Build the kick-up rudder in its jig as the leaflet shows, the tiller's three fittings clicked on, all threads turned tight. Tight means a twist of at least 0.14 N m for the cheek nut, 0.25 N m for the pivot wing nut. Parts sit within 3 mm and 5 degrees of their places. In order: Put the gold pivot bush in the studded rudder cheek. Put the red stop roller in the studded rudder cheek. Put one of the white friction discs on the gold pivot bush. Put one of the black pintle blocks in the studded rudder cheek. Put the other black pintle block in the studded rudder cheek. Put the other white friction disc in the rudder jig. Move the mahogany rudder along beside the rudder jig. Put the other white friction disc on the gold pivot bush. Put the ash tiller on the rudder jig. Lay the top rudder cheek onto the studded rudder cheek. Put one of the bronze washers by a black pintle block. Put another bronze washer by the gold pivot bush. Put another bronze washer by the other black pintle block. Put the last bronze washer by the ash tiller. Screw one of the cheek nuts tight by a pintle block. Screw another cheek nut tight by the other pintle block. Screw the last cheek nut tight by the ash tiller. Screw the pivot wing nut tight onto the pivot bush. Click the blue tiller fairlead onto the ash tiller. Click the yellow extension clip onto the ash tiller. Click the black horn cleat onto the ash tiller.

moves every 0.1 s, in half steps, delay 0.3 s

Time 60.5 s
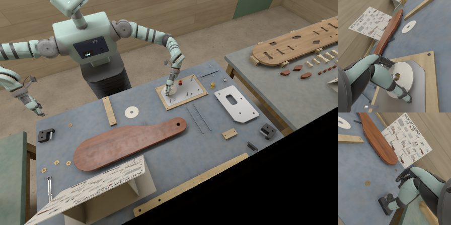C559 R327674358500600500560500420025t514513591i514565591m505537562e250626417 L494703415498600495536505593080t512512603i518413605m504413605e490675507

hold
L501508502
hold
hold
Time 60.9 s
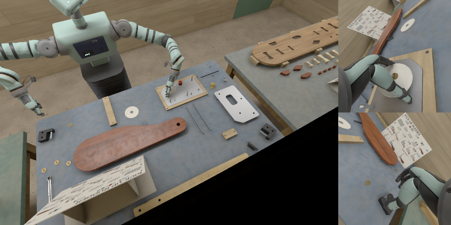C559 R326674358500600500560500420025t514513591i514565591m505537562e250627417 L494705415498600495536505593080t512513602i518411604m504413605e490677507

L501506502
Lt501496501i500501500
Lt500499500i500501500
Lt500501500i500499500m500499500
Li500498499m500498500
Lt500501500i500497499m500497500
Lt500502499i500497499m500497499
Lt500502498i500496498m500497499
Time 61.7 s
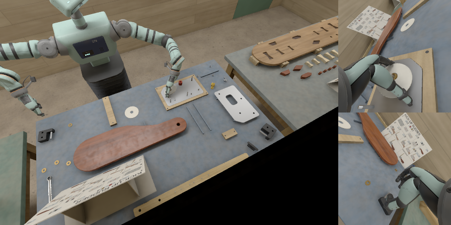C559 R327674358500600500560500420025t514513591i514565591m505537562e250627417 L494705415498600495536505593080t512516601i518411604m504412605e490677507

Lt500502498
hold
hold
Lt499500499
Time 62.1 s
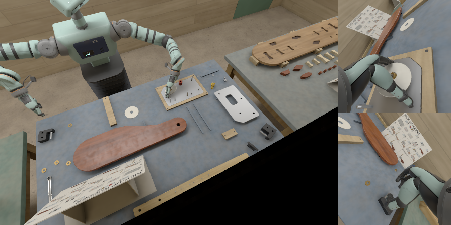C559 R327674358500600500560500420025t514513591i514565591m505537562e250627417 L494706415498600495536505593080t513520598i518408603m504409604e490677507

Lt499499500i500497498
L499494503t500497501i500497498m500499499
L499482503t502496502i500498498
L498466501t502497502m500499499
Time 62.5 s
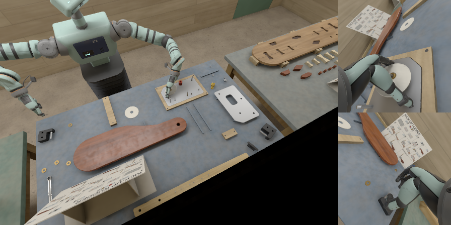C559 R327674358500600500560500420025t514513591i514565591m505537562e250627417 L494706415498600496536505593080t512519599i518409604m504408604e490677507

L498452501t500498502
L498442501t499499501
L499438503
L499444503t500499500
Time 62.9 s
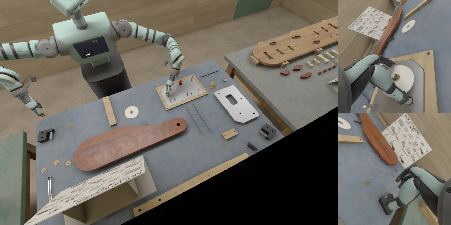C559 R327674358500600500560500420025t514513591i514565591m505537562e250626417 L494700415498600496536505593080t513515601i518410604m504407603e491673507

L498468501
L501488502
hold
hold
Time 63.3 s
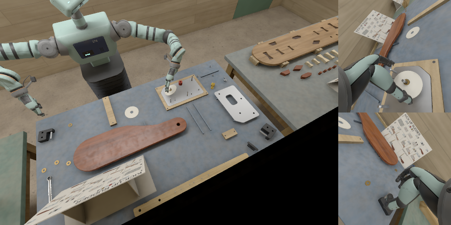C559 R327674358500600500560500420025t514513591i514565591m505537562e250626417 L494689415498600496536505593080t513514602i518410604m504407603e492667506

hold
Lt500496502i500505501m500503502
Lt500490503i500511501m500509502
Lt500488503i500513501m500511502
Lt500489502m500511501
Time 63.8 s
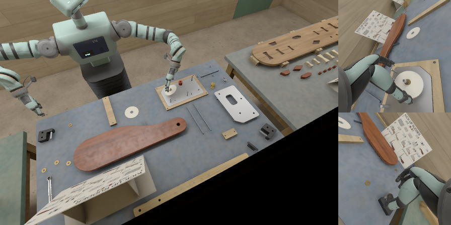C559 R327674358500600500560500420025t514513591i514565591m505537562e250626417 L494689415498600496536505593080t513514602i518412604m504408604e492667506

Lt500492500i500502499m500512500
Li500503500m500506500
Lt500496500m500504500
Lt500495500m500503500
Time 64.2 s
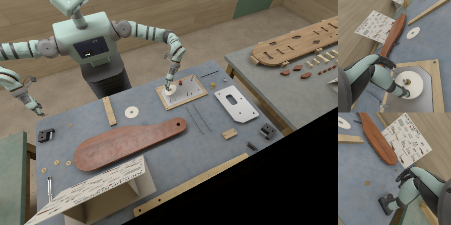C559 R327674358500600500560500420025t514513591i514565591m505537562e250626417 L494689415498600496536505593065t513501605i518424605m504421606e492667506

Lt500497500m500502500
Lt499500500i500499500m500501500
Lt500499500i500501500m500501500
Lt500497500
L498496501500492500500t500499500i500499500m499500500
L501496502502468499500i500499500
L505498502502446499500i500500499m500501500e503488521
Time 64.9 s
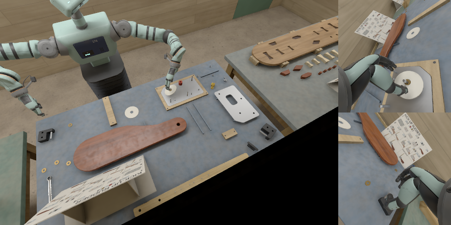C559 R327674358500600500560500420025t514513591i514565591m505537562e250626417 L494689415498600496536505593056t513495605i518427606m504426606e492667506

L503500503502440499500i500501500m500501500
L501502502502438499500
L500506500502438499500
L500506500502440499500e501496493
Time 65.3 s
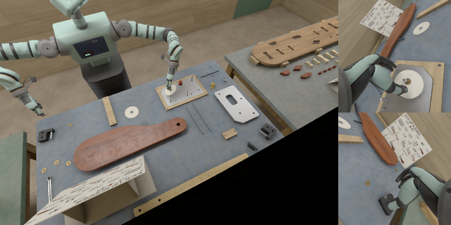C559 R327674358500600500560500420025t514513591i514565591m505537562e250627417 L495690415500600497502503600055t513495605i518427605m503427606e493664510

L499504503501440502500
L499506503501438502500
L498506501503438501500
L498504501503442501500
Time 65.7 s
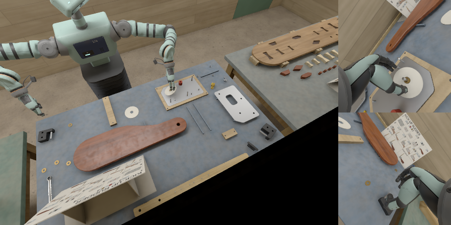C559 R327674358500600500560500420025t514513591i514565591m505537562e250627417 L495691415501600499462502593055t513495605i518427606m503427606e493661510

L498506501500456500500
L498510501500472500500
L499510503500488500500
L499508503500496500500
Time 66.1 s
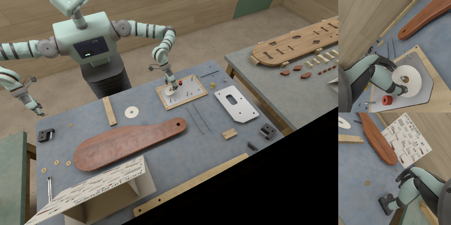C559 R327674358500600500560500420025t514513591i514565591m505537562e250627417 L495693415500600500426500567055t513495605i518427606m503427606e494661503

L499504503
hold
hold
L501500502
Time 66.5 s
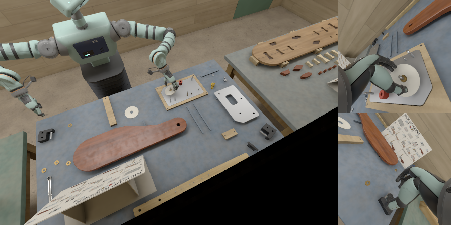C559 R327674358500600500560500420025t514513591i514565591m505537562e250626417 L495696415500600500420500560055t513495605i518427606m503427606e493662502

L501506502
L499508503
L499506503
L499506503
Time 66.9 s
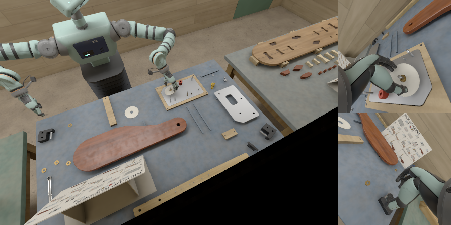C559 R327674358500600500560500420025t514513591i514565591m505537562e250626417 L495697415500600500420500560055t513495605i518427606m503427606e493662502

L499506503
L498508501
L498508501
L499506503
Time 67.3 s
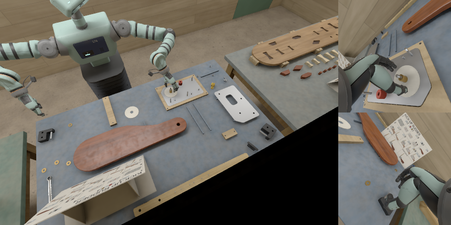C559 R327674358500600500560500420025t514513591i514565591m505537562e250626417 L495699415500600500420500560055t513495605i518427606m503427606e493663502

L499506503
L499504503
L501498502
L500484500
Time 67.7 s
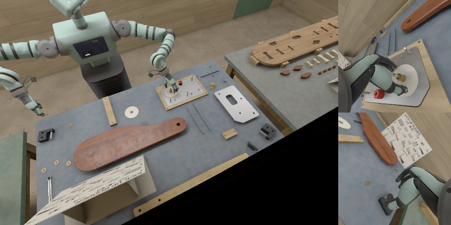C559 R327674358500600500560500420025t514513591i514565591m505537562e250626417 L495701415500600500420500560055t513495605i518427606m503427606e493664502

L498468501
L499458503
L499454503
L499458503
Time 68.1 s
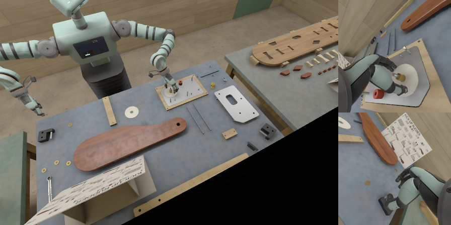C559 R327674358500600500560500420025t514513591i514565591m505537562e250626417 L495699415500600500420500560055t513495605i518427606m503427606e493663502

L499466503
L500478500
hold
L499496503
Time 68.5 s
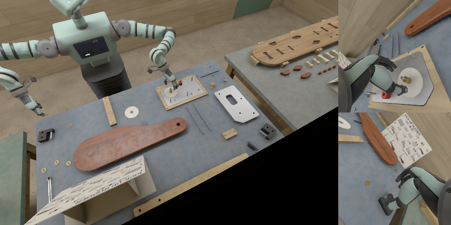C559 R327674358500600500560500420025t514513591i514565591m505537562e250626417 L495690415500600500420500560055t513495605i518427606m503427606e494658501

hold
hold
hold
Ri500501502m500500501
Rt500497506i500506508m499501510
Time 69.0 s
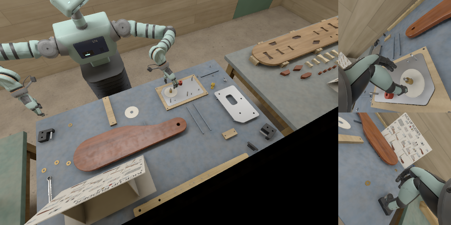C559 R327674358500600500560500420025t514513591i514565591m505537562e250626417 L495689415500600500420500560055t513495605i518427606m503427606e494658501

Rt501489512i501515513m499508527
Rt500480512i502519511m498531540
Rt501480507i504514505m499550532
Rt500486502i502506501m499546517
Rt499494499i503504499
Rt498498499
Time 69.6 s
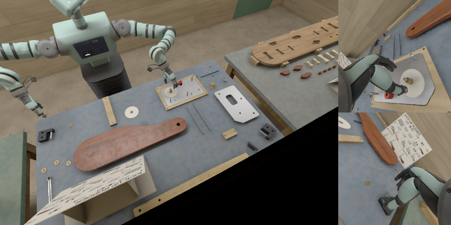C559 R327674358500600500560500420056t514500603i515584605m504551597e250627417 L495689415500600500420500560055t513495605i518427606m503427606e494658501

hold
R491506495500486500500t499508501i500495501m500494500
R478522481500460500500t500514501i500490500m500489499
R468532468500442500500t500515501i500490500m500489500
